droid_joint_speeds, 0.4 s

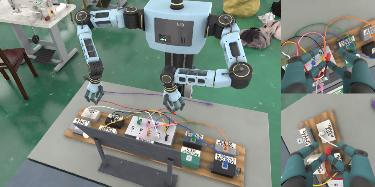R joints 90 84 -118 121 -120 66 65, 387 -388 170, 16 -17 -97, -93 31 -20, 43, tips 18 -29 131, 19 30 132, -19 5 128, -19 -11 131. L joints 71 27 -95 115 -113 95 156, 351 70 195, 3 17 -99, 39 90 17, 45, tips 19 30 131, 19 -31 131, -19 -12 131, -19 5 128. Torso joints 863. Base. Camera 1119 225 1085, -65 -29 -70, -33 94 -7

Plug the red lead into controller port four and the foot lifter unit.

[-0.01, -0.04, 0.13, -0.61, 0.79, -0.45, -0.69, 0.62, 0.000, 0.000, 0.000, 0.000, 0.000, 0.000, 0.000, 0.000, 0.000, 0.000, 0.000, 0.000, -0.08, -0.35, 0.09, -0.35, -0.39, -0.26, 0.42, 0.61, 0.000, 0.000, 0.000, 0.000, 0.000, 0.000, 0.000, 0.000, 0.000, 0.000, 0.000, 0.000, 0.000, 0.000, 0.000, 0.000]
